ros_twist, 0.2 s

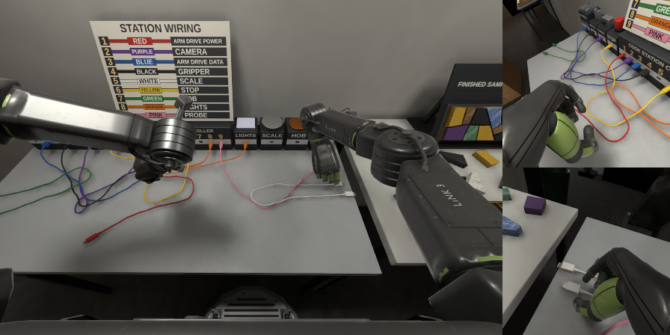R 499 -284 863, -2 -43 -90, -100 3 0, 16, tips 15 25 124, 15 68 125, 6 44 75, -10 41 66, -21 39 60. L 424 220 998, 30 -5 -95, -13 -99 2, 11, tips 18 -28 106, 18 -66 107, 6 -43 74, -10 -41 66, -22 -39 60. Base. Head 0 51. Camera 100 0 1414, 62 0 -78, 0 -100 0

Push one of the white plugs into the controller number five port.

right_twist: {linear: {x: -0.004, y: -0.007, z: -0.007}, angular: {x: 0.00, y: 0.00, z: 0.00}}
right_gripper: {position: 0.016}
right_thumb: {thumb_x: 0.000, thumb_y: 0.000, thumb_z: 0.000}
right_index: {index_x: 0.000, index_y: 0.000, index_z: 0.000}
right_middle: {middle_x: 0.000, middle_y: 0.000, middle_z: 0.000}
right_ring: {ring_x: 0.000, ring_y: 0.000, ring_z: 0.000}
right_little: {little_x: 0.000, little_y: 0.000, little_z: 0.000}
left_twist: {linear: {x: 0.000, y: 0.000, z: 0.000}, angular: {x: 0.00, y: 0.00, z: 0.00}}
left_gripper: {position: 0.011}
left_thumb: {thumb_x: 0.000, thumb_y: 0.000, thumb_z: 0.000}
left_index: {index_x: 0.000, index_y: 0.000, index_z: 0.000}
left_middle: {middle_x: 0.000, middle_y: 0.000, middle_z: 0.000}
left_ring: {ring_x: 0.000, ring_y: 0.000, ring_z: 0.000}
left_little: {little_x: 0.000, little_y: 0.000, little_z: 0.000}
cmd_vel: {linear: {x: 0.000, y: 0.000}, angular: {z: 0.00}}
head: {pan: 0.00, tilt: 0.00}
